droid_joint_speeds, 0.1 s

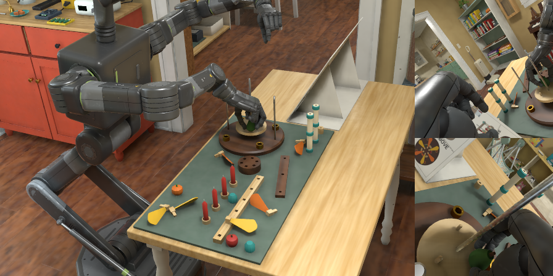R joints 103 5 -102 101 52 -67 83, 467 131 85, 6 4 -100, 90 43 7, 23, tips 15 26 124, 24 64 125, 6 65 125, -10 43 56, -22 41 51. L joints 117 98 -95 89 148 -73 -60, 402 452 260, 25 -46 -85, -55 66 -51, 15, tips 15 -26 124, 16 -68 125, 6 -44 74, -10 -40 66, -21 -39 60. Torso joints 212. Base. Camera 1084 -1247 955, -42 74 -52, 89 45 -8

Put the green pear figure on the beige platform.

[-0.02, 0.07, 0.02, -0.21, 0.26, 0.53, -0.85, 0.91, 0.000, 0.000, 0.000, 0.000, 0.000, 0.000, 0.000, 0.000, 0.000, 0.000, 0.000, 0.000, 0.000, 0.000, 0.000, 0.00, 0.00, 0.00, 0.00, 0.00, 0.00, 0.00, 0.85, 0.000, 0.000, 0.000, 0.000, 0.000, 0.000, 0.000, 0.000, 0.000, 0.000, 0.000, 0.000, 0.000, 0.000, 0.000, 0.000, 0.000, 0.000, 0.00]
